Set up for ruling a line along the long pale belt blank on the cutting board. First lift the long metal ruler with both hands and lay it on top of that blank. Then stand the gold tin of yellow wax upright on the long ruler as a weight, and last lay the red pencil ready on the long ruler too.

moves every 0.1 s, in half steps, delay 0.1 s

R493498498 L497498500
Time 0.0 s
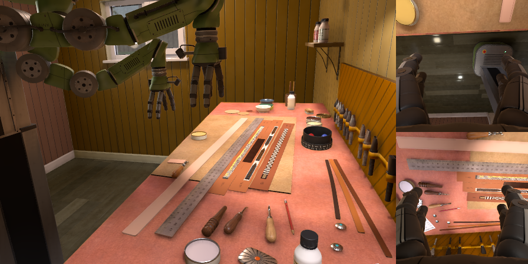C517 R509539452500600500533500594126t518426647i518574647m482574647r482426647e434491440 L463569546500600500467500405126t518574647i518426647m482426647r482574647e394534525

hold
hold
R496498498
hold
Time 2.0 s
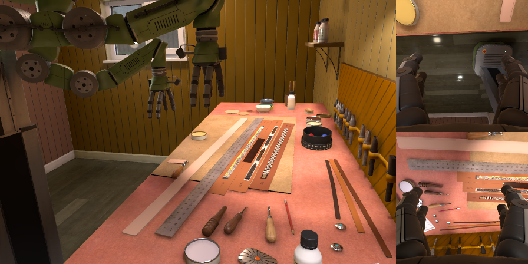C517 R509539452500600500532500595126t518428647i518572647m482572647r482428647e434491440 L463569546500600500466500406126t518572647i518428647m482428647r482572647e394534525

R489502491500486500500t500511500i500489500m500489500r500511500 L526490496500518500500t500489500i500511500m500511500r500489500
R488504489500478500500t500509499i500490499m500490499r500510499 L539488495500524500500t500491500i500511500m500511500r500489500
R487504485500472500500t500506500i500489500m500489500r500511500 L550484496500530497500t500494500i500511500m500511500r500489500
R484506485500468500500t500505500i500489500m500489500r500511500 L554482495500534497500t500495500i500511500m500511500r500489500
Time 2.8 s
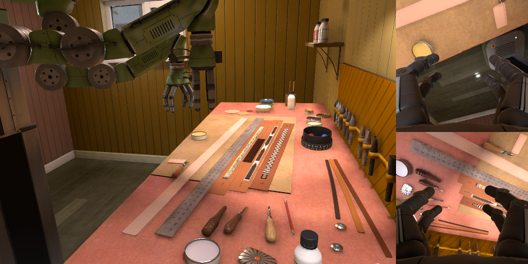C517 R505542447500600500492500600075t518450647i518541643m482541643r482459643e431503438 L484563545499600500429499429075t518550647i518459643m482459643r482541643e414526528

R483506483500466500500t500509496i500495493m500495493r500505493 L555482496500536497500t500491496i500505493m500505493r500495493
R483506483500466500500t500509493i500497494m500497494r500503494 L555482496500536497500t500491493i500503494m500503494r500497494
R484506485500466500500t500508492 L554482495500536497500t500491489
R484504485499466501500t500505493i500499498m500499498r500501498e496506496 L554482495501536499500t500495493e552470505
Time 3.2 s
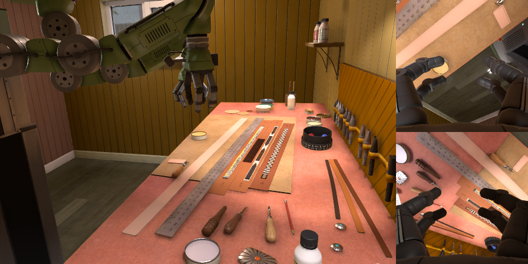C517 R503543444501600500470500596058t518461641i518535635m482535635r482465635e430506437 L496560544500600500414500448058t518539642i518466634m482466634r482534634e422523530

R483504483499466501500t500504494 L554482495501536499500t500497494
R483506483500468500500t500502500i500497499m500497499r500503499 L555482496500534497500t500498499i500502499m500502499r500498499
R484508485501468501500t500503502i500492498m500492498r500508498 L555482496499536499500t500497501i500507498m500507498r500493498
R484504485501466501500t500500499i500501500m500501500r500499500 L555482496500536497500t500499499i500500499m500500499r500500499
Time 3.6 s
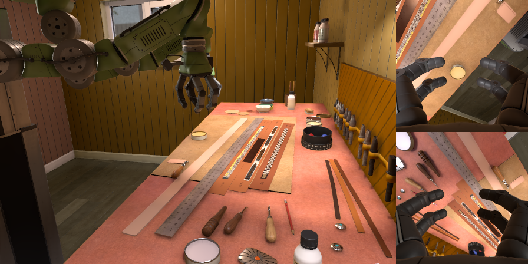C517 R500545441500600500448500585052t518465637i518533633m482533633r482467633e427508435 L508557543499600500404499473051t518534635i518467633m482467633r482533633e434516530

R484506485500466500500t500500497i500503501m500503501r500497501 L554482495500536497500t500500497i500498500m500498500r500502500
R484506485500468500500t500499497 L554482495500536497500i500497501m500497501
R484504485500468500500 L554482495500536497500r500502501
R484504485500466500500 L555482496500534497500
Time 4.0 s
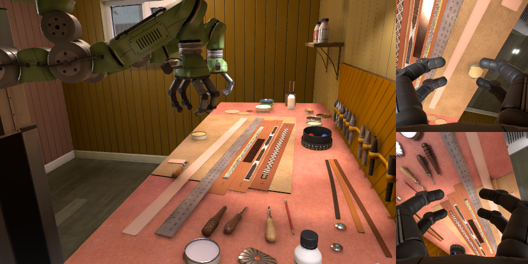C517 R498546438500600500426500567052t518466634i518534634m482534634r482466634e424510433 L523553543499600500400499503051t518534633i518467633m482467633r482533632e448507531

R484506485500466500500 L555482496500534497500
R484506485500468500500 L554482495499536499500
R484504485500472500500 L550484496500534497500e552464502
R487504488500476500500 L543486497500528497500e544472501
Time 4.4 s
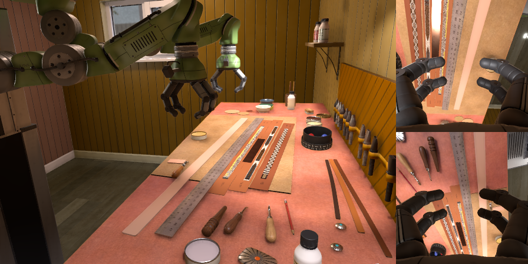C517 R495548435500600500413500550053t518466634i518534634m482534634r482466634e422511432 L534550542499600499403499526051t518534633i518467633m482467633r482534633e456499532

R489502491500482500500 L529490496500520497500
R492500494500488500500 L516492497500512497500
L504496499
hold
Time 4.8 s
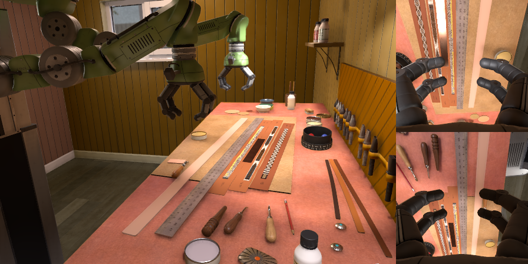C517 R494549434500600501408500539053t518466634i518534634m482534634r482466634e421512431 L540549541500600499408500539051t518534633i518467633m482467633r482534633e463493532

hold
hold
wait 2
R493496498
R492496497
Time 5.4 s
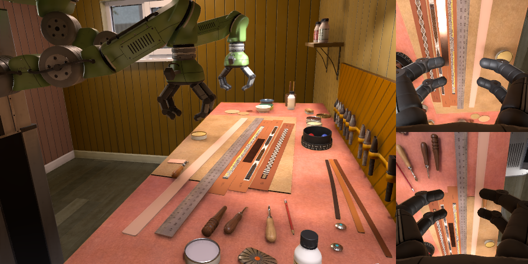C517 R494549434500600500408500539053t518466634i518534634m482534634r482466634e421512431 L541549542500600500408500538051t518534633i518467633m482467633r482534633e463493532

L493496498500502500500
R493498498
Re494460500
hold
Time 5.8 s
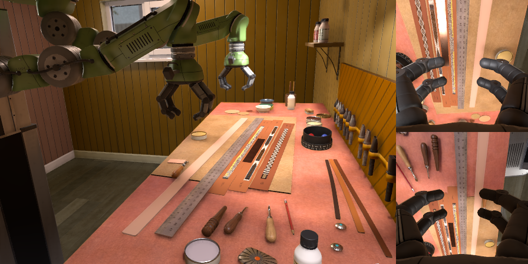C517 R494548433500600500408500539053t518466634i518534634m482534634r482466634e420512430 L540548542500600499408500539051t518534633i518467633m482467633r482534633e463493532

hold
R496504498 L493502498
R496512498e506512500 L493512498e503514500
R496524498e506524500 L494524500e503524500
R496534498e506534500 L494536500e503534500
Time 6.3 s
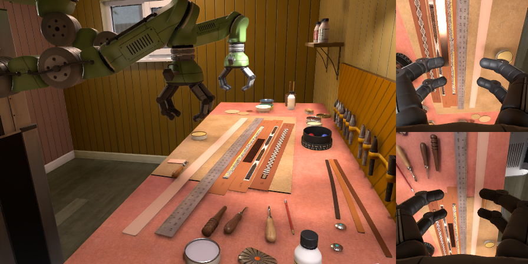C517 R494550433500600500408500539053t518466634i518534634m482534634r482466634e420513431 L540550542500600499408500539051t518534633i518467633m482467633r482534633e463494532

R496542498e506542500 L493542498e501540499
R496546498e506546500 L493544498e501544499
R496548498e506546500 L495546497e503544500
R496542498500500500500e506542500 L493542498e504542499
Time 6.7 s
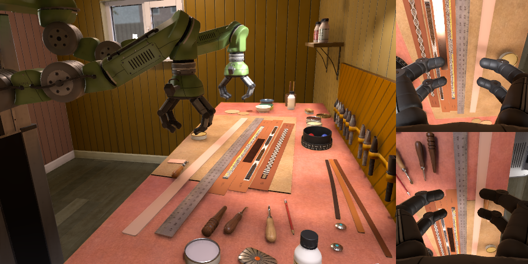C517 R494559433500600500408500539053t518466634i518534634m482534634r482466634e420522430 L540559542500600499408500539051t518534633i518467633m482467633r482534633e463503532

R494540500e506540500 L493538498e503540500
R494538500e506540500 L493538498e503540500
R496540498e506542500 L493540498e503540500
R496542498e506542500 L494542500e503542500
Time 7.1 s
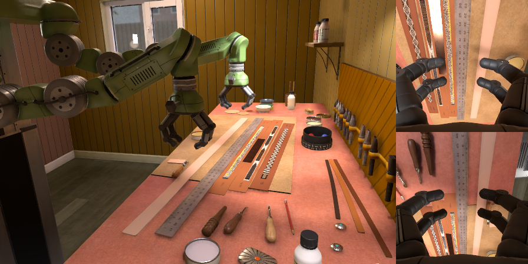C517 R494569433500600500408500539053t518466634i518534634m482534634r482466634e420531431 L540569542500600499408500539051t518534633i518467633m482467633r482534633e463513532

R496542498e504542499 L496542498e504542499
R497542500e506542500 L496540498e501540499
R497540500e506542500 L493538498e501540499
R496538498e504542499 L493538498e501540499
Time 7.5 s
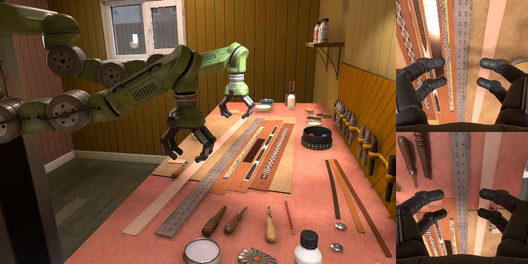C517 R494578433500600500408500539053t518466634i518534634m482534634r482466634e420541431 L540578542500600500408500539051t518534633i518467633m482467633r482534633e463522532

R496538498e503540500 L493538498e503540500
R496538498e503538500 L493536498e504538499
R496534498e503536500 L496534498e503534500
R496534498e503538500 L496534498e503534500
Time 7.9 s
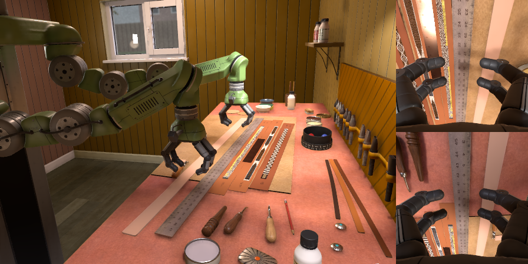C517 R494587433500600500408500539053t518466634i518534634m482534634r482466634e420550431 L540587542500600499408500539051t518534633i518467633m482467633r482534633e463531532

R496536498e503540500 L494536500e501538499
R496538498e503540500 L493536498e501538499
R496532498e504534502 L494532500e501534499
R497522500e506526500 L496522498e504526499
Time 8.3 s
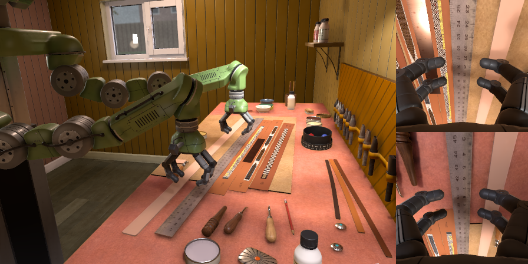C517 R494595433500600500408500539053t518466634i518534634m482534634r482466634e420558430 L540595542500600499408500539051t518534633i518467633m482467633r482534633e463539532

R497510500e506514500 L494510500e504514499
hold
hold
Re503502500 L493498498e504500499
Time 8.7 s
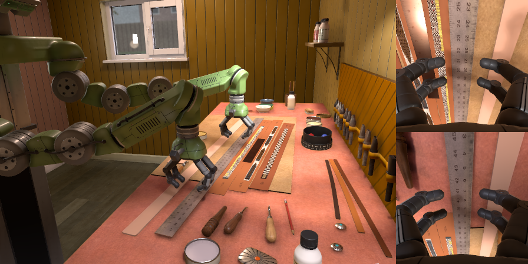C517 R494598433500600500408500539053t518466634i518534634m482534634r482466634e421561431 L540599542500600499408500539051t518534633i518467633m482467633r482534633e463543532

Re504504499 Le501498499
R496500498
hold
hold
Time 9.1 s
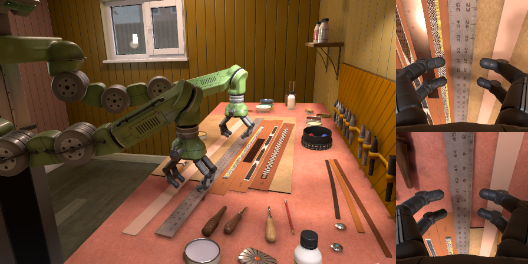C517 R494598433500600500408500539053t518466634i518534634m482534634r482466634e421562431 L540599542500600499408500539051t518534633i518467633m482467633r482534633e463543532

R496504498 L496502498
R497514500 L495512497
R499528501 L495524497
R499542501 L495538497
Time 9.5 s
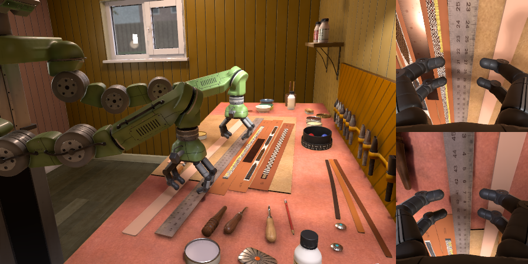C517 R494600434500600500408500539053t518466634i518534634m482534634r482466634e421563431 L540601541500600500408500539051t518534633i518467633m482467633r482534633e463544532

R500544500 L496540498
R497536500 L496532498501500499500
R496524498499500499500 L494520500
R496520498 L493516498
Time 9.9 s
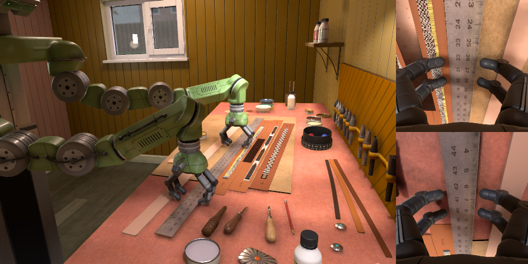C517 R494609434500600500408500539053t518466634i518534634m482534634r482466634e420569431 L540609541500600500408500539051t518534633i518467633m482467633r482534633e463549532

R497512500 L493508498
L493506498
L496506498
hold
